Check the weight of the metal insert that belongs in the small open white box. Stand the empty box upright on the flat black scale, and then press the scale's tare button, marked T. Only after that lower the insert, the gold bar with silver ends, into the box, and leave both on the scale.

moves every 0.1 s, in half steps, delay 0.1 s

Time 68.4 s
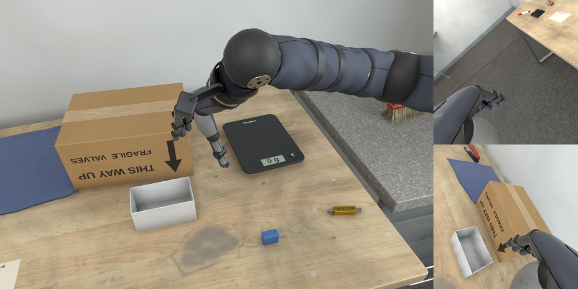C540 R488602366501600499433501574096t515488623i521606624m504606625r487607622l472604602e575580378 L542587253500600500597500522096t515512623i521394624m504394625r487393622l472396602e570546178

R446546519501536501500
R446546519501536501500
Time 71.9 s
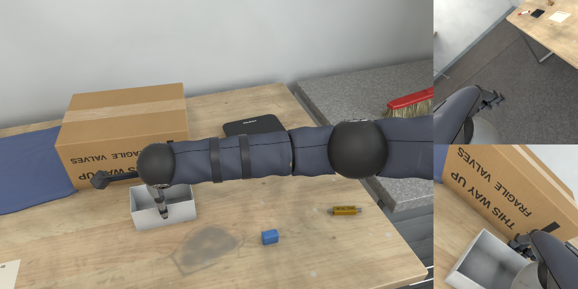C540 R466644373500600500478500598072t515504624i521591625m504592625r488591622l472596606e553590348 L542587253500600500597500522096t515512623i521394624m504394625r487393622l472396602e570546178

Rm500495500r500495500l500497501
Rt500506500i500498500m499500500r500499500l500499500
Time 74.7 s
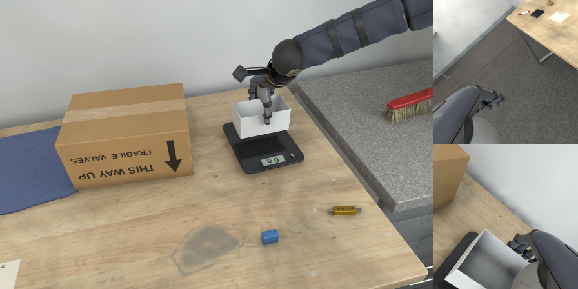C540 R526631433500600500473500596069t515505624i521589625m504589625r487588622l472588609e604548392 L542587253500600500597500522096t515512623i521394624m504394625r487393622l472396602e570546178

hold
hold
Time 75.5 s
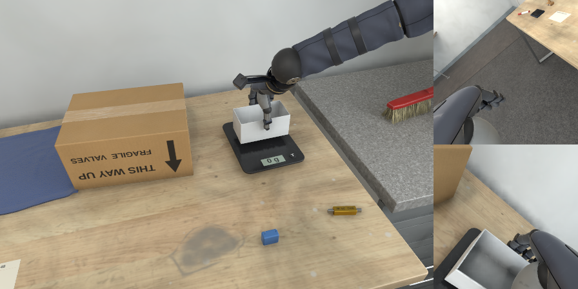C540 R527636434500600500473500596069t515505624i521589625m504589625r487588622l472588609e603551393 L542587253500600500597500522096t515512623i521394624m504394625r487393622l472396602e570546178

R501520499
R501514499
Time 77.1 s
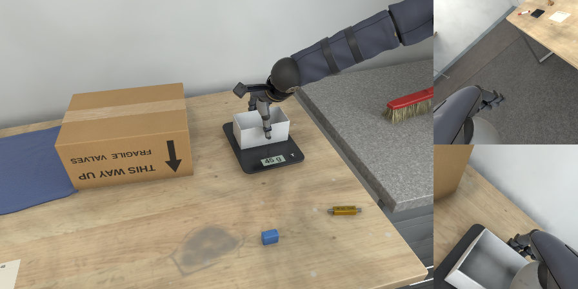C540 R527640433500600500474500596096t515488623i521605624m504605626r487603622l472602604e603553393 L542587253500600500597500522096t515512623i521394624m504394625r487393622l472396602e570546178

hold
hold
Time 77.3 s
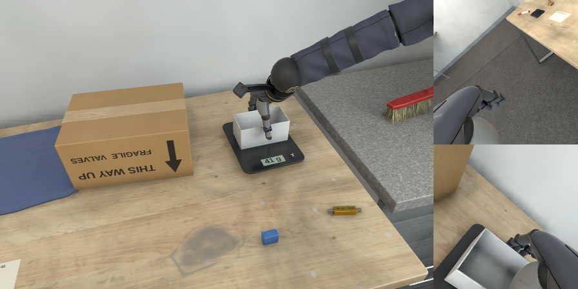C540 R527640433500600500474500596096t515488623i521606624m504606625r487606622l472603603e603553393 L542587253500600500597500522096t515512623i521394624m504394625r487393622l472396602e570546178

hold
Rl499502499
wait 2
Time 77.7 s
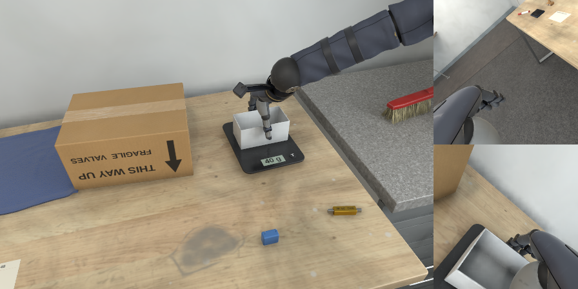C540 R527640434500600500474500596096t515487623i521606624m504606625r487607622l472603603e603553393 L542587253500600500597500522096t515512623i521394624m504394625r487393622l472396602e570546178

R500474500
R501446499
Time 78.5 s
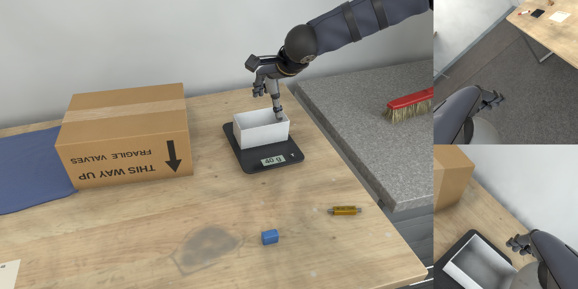C540 R533622428502600498459503591096t515487623i521606624m504606625r487607622l472605602e613533390 L542587253500600500597500522096t515512623i521394624m504394625r487393622l472396602e570546178

R550508454490466496500
R551512455493466496500
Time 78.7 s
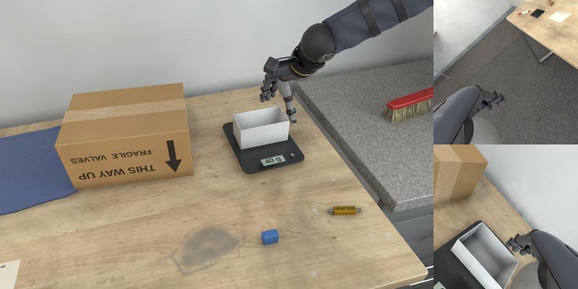C540 R539622422504600495448507585096t515487623i521606624m504606625r487607622l472605602e617528388 L542587253500600500597500522096t515512623i521394624m504394625r487393622l472396602e570546178

R550514454494466494500
R550516454494466494500
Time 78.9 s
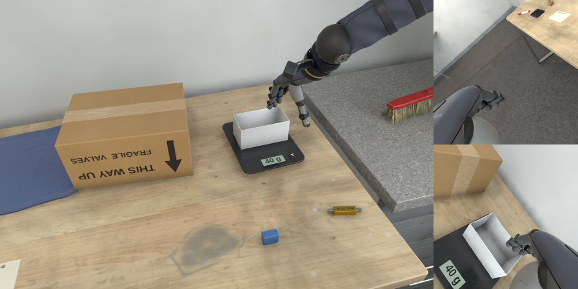C540 R544624417506600493438509578096t515487623i521606624m504606625r487607622l472605602e621525387 L542587253500600500597500522096t515512623i521394624m504394625r487393622l472396602e570546178

R550518454494466494500
R548520455493468493500
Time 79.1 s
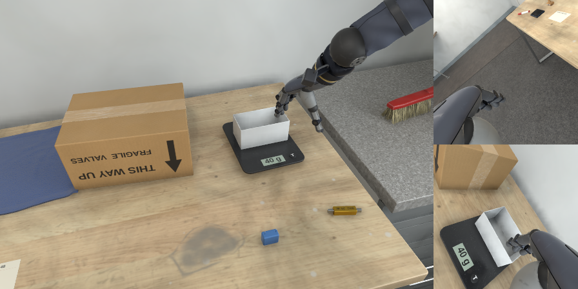C540 R548625414508599493431511571096t515487623i521606624m504606625r487607622l472605602e622523386 L542587253500600500597500522096t515512623i521394624m504394625r487393622l472396602e570546178

R543526461494472494500
R534534469496476496500
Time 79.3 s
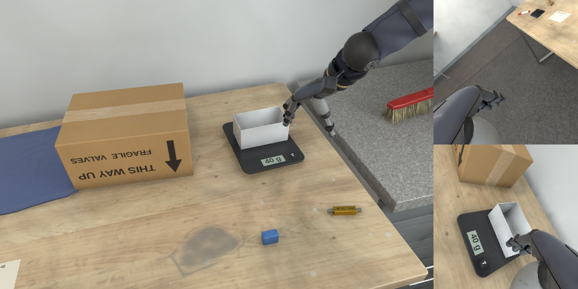C540 R555628408513599491421515560096t515487623i521606624m504606625r487607622l472605602e625521385 L542587253500600500597500522096t515512623i521394624m504394625r487393622l472396602e570546178

R519542482497486497500
R504542493
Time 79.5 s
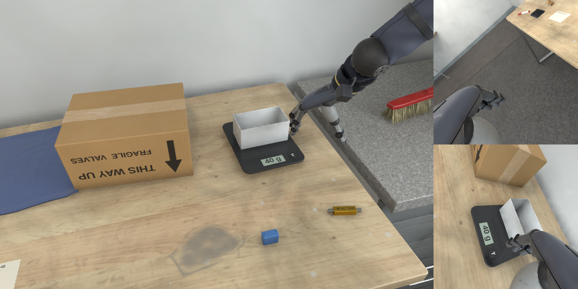C540 R558631405514599492418516554096t515487623i521606624m504606625r487607622l472605602e625521385 L542587253500600500597500522096t515512623i521394624m504394625r487393622l472396602e570546178

R500526500
R500510500
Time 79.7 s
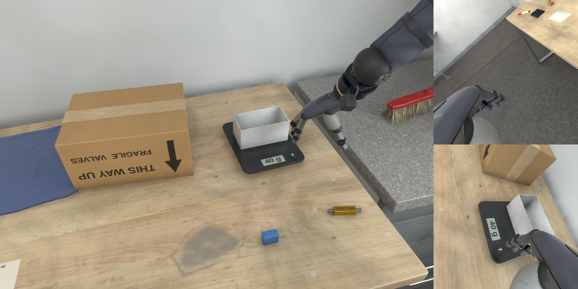C540 R558636404515598491417517552096t515487623i521606624m504606625r487607622l472605602e624525387 L542587253500600500597500522096t515512623i521394624m504394625r487393622l472396602e570546178

hold
hold
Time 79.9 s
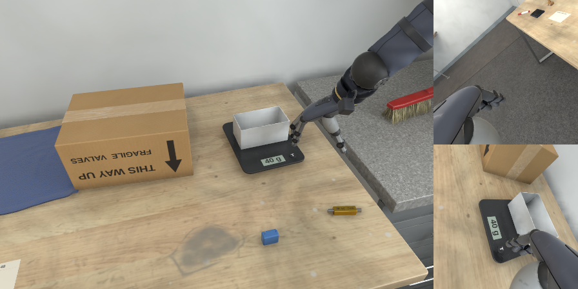C540 R558637405515598491417517553096t515487623i521606624m504606625r487607622l472605602e624525387 L542587254500600500597500522096t515512623i521394624m504394625r487393622l472396602e570546178

hold
R500500500
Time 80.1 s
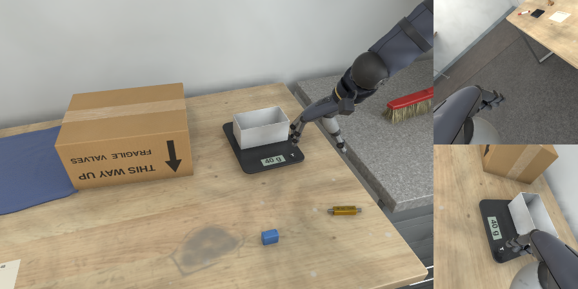C540 R558637404515598491417517553096t515487623i521606624m504606625r487607622l472605602e624525387 L542587253500600500597500522096t515512623i521394624m504394625r487393622l472396602e570546178

Rm500499500
Ri498500500m500485500r500492501l500498501
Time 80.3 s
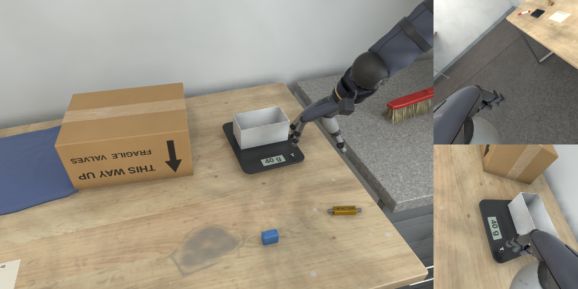C540 R558637404515598491417517553096t515487623i521606624m504606625r487607622l472605602e624525387 L542587253500600500597500522096t515512623i521394624m504394625r487393622l472396602e570546178

Ri496500500m500459488r500462496l502480507
Ri495500500m501446465r502438470l505448498
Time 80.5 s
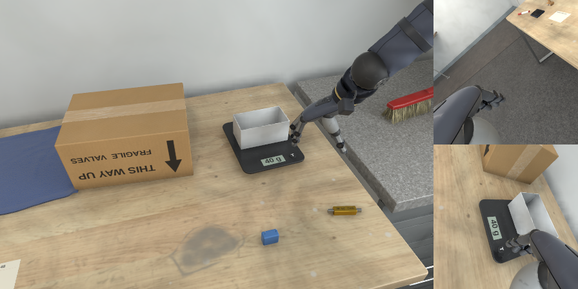C540 R558637404515598491417517553096t515487623i520606624m504595625r487600623l472602603e624525387 L542587253500600500597500522096t515512623i521394624m504394625r487393622l472396602e570546178

Rm502458453r503448450l507439471
Ri498500500m502481464r502476452l505461452
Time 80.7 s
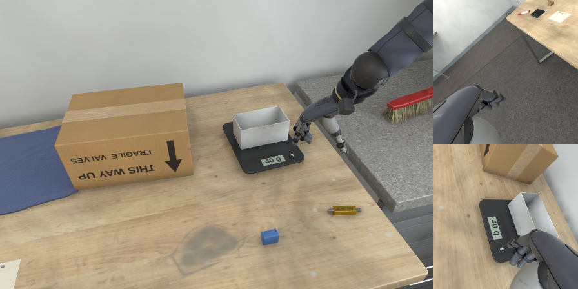C540 R558637404515598491417517553077t515487623i517605624m505554601r488551604l475563606e624525387 L542587253500600500597500522096t515512623i521394624m504394625r487393622l472396602e570546178

Rm501495483r501496475l502488463
Rr500500492l500500486
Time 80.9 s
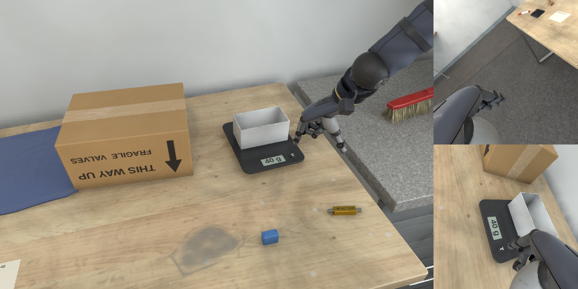C540 R558637404515598491417517553072t515487623i516605624m506544577r490540571l479538569e624525387 L542587253500600500597500522096t515512623i521394624m504394625r487393622l472396602e570546178

Rr500500498l501500498
R500510500l501500498
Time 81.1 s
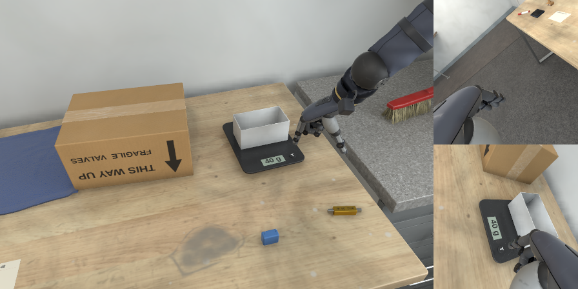C540 R558637404515598491417517553072t515487623i515605624m506544575r490540567l479538562e624525387 L542587253500600500597500522096t515512623i521394624m504394625r487393622l472396602e570546178

R499528501
R499540501
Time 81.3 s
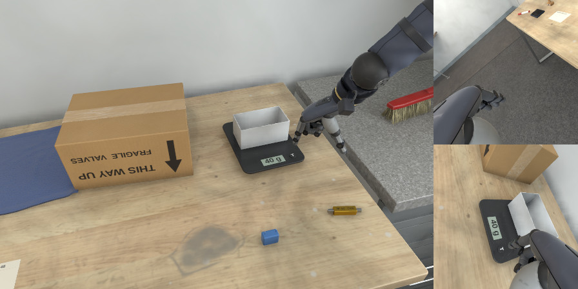C540 R558638404515598491417517553072t515487623i515605624m506543575r490540567l479538561e623527388 L542587253500600500597500522096t515512623i521394624m504394625r487393622l472396602e570546178

R499542501
R500536500l500501499
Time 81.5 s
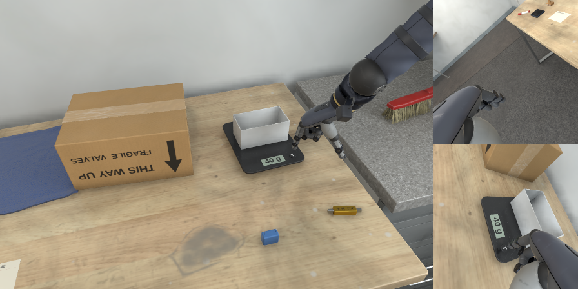C540 R558643405515598491417517553072t515487623i515605624m506543575r490540566l479538561e623531390 L542587253500600500597500522096t515512623i521394624m504394625r487393622l472396602e570546178

R500526500
R500516500
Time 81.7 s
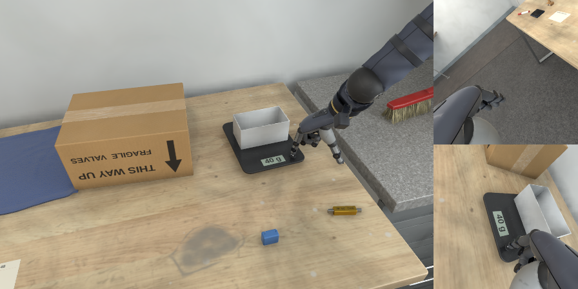C540 R558647405515598491417517553072t515487623i515606624m506543575r490540566l479539560e622534391 L542587254500600500597500522096t515512623i521394624m504394625r487393622l472396602e570546178

hold
hold
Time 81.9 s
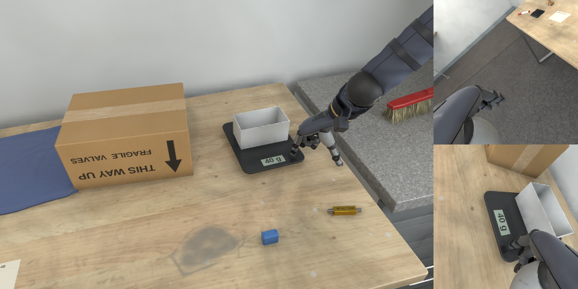C540 R558647405514599491417516553072t515487623i515606624m506543575r490540566l479539560e623534391 L542586253500600500597500522096t515512623i521394624m504394625r487393622l472396602e570546178

hold
hold
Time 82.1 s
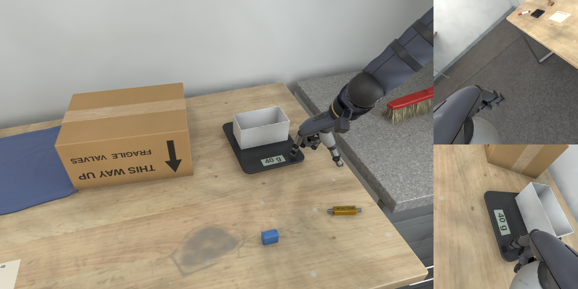C540 R558647405514599492417516553072t515487623i515605624m506543575r490540566l479539560e623535391 L542587253500600500597500522096t515512623i521394624m504394625r487393622l472396602e570546178

R501480499t500505501i500496501
R503454497499498499500
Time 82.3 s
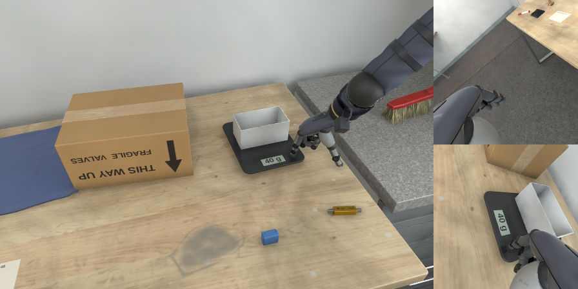C540 R558647405514599492417516553072t515488623i515605624m506543575r490540566l479539560e623533391 L542587253500600500597500522096t515512623i521394624m504394625r487393622l472396602e570546178

R506440480501490501500t500505501i500495501
R512442458506482503500t500506501i500494501m500500499r500500499
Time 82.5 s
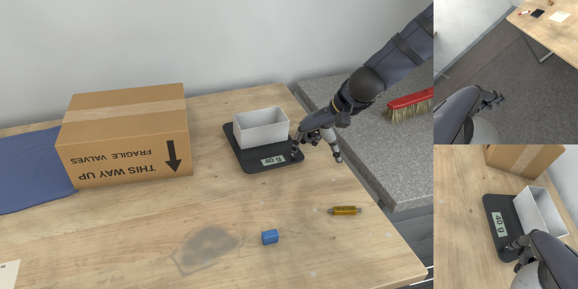C540 R558643405514599491416516552066t515492624i515602625m506543575r490540566l479539560e624530389 L542587254500600500597500522096t515512623i521394624m504394625r487393622l472396602e570546178

R517460438508474503500t500502500i500498500
R519480428511468506500
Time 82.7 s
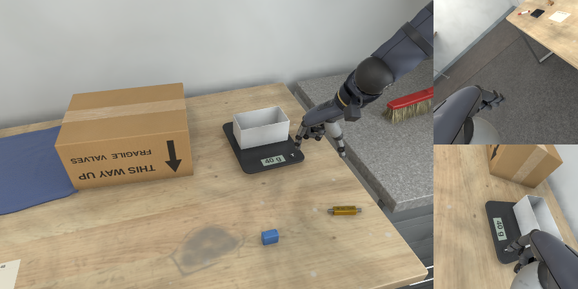C540 R559635399513599496412514545060t515495624i515597626m506544574r490540566l479539560e630524387 L542587253500600500597500522096t515512623i521394624m504394625r487393622l472396602e570546178

R520494427510468507500t500499500i500502500
R519498425510468507500m500500501
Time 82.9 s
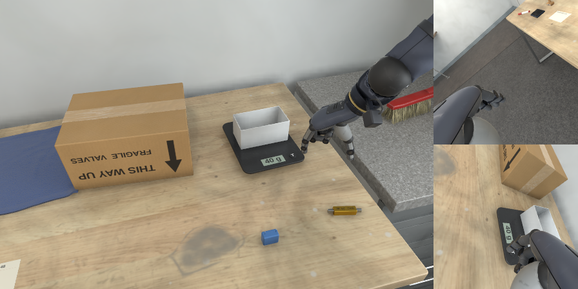C540 R561634393512599500408511537060t515495624i515598625m506544574r490540566l479539560e633525387 L542587253500600500597500522096t515512623i521394624m504394625r487393622l472396602e570546178

R522502425510466507500
R520502424510466510500
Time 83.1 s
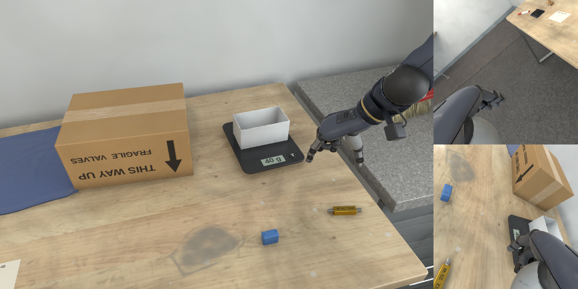C540 R563634383508599507403506523062t515495624i515599625m506543574r490540566l479539560e641529387 L542587254500600500597500522096t515512623i521394624m504394625r487393622l472396602e570546178

R520504429508470509500
R517508441507474507500
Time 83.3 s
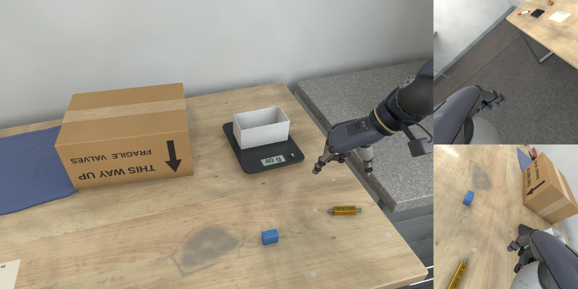C540 R565634375503599511401501511062t515495624i515599625m506543575r490540566l479539560e646532387 L542587253500600500597500522096t515512623i521394624m504394625r487393622l472396602e570546178

R510524462504482504500
R504536482
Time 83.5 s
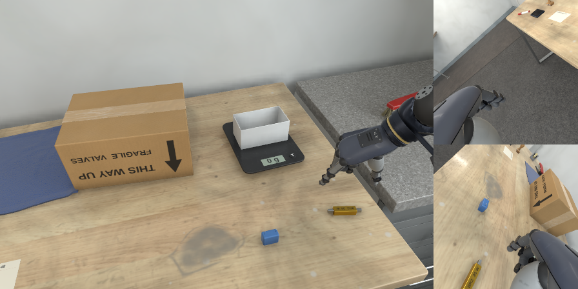C540 R567635370499599514400499502062t515495624i515599625m506543575r490540566l479539560e647536388 L542586253500600500597500522096t515512623i521394624m504394625r487393622l472396602e570546178

R500526494500498500500
L500500500
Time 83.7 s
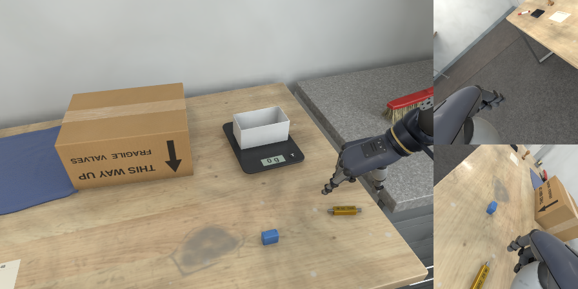C540 R567639369499599514400499501062t515495624i515599625m506543575r490540566l479539560e647539389 L542587253500600500597500522096t515512623i521394624m504394625r487393622l472396602e570546178

R501500499
hold
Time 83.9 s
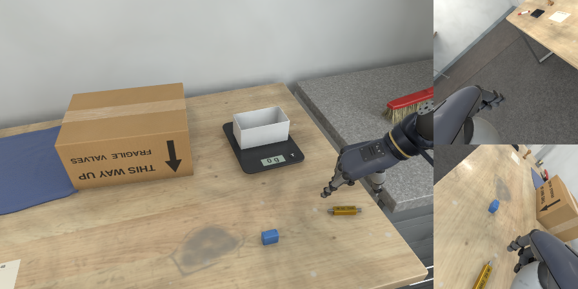C540 R567640369499599514400499500062t515495624i515599625m506543575r490540566l479539560e647539389 L542587254500600500597500522096t515512623i521394624m504394625r487393622l472396602e570546178

R501504499
R501522501
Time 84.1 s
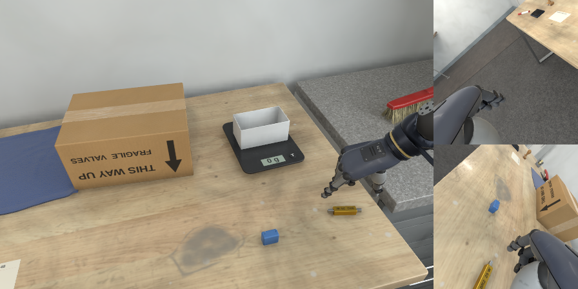C540 R567639368499599514400499500062t515495624i515599625m506543575r490540566l479539560e647540389 L542587253500600500597500522096t515512623i521394624m504394625r487393622l472396602e570546178

R501542501500502500500
R500550500
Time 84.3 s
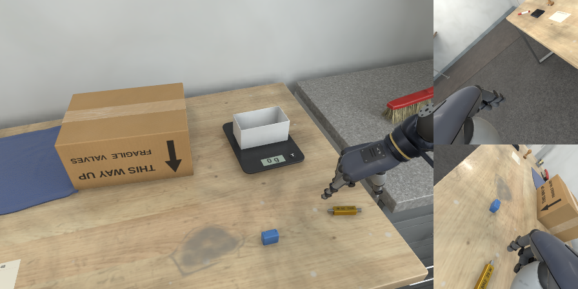C540 R567641368499599514400499500062t515495624i515599625m506543575r490540566l479539560e647541389 L542587253500600500597500522096t515512623i521394624m504394625r487393622l472396602e570546178

R500548500500502500500
R500538500e496540507
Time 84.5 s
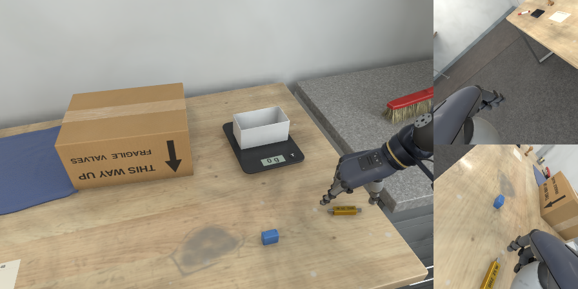C540 R567647369499599514400499501061t515495624i515599625m506543575r490540566l479539560e645546391 L542587253500600500597500522096t515512623i521394624m504394625r487393622l472396602e570546178

R501526499e499526504
R501514499
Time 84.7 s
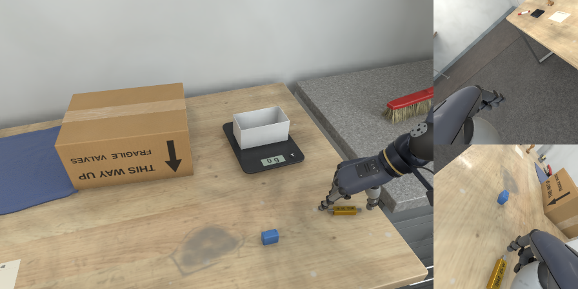C540 R567652369499599514400499502061t515495624i515599625m506543575r490540566l479539560e644552392 L542587253500600500597500522096t515512623i521394624m504394625r487393622l472396602e570547178

hold
hold
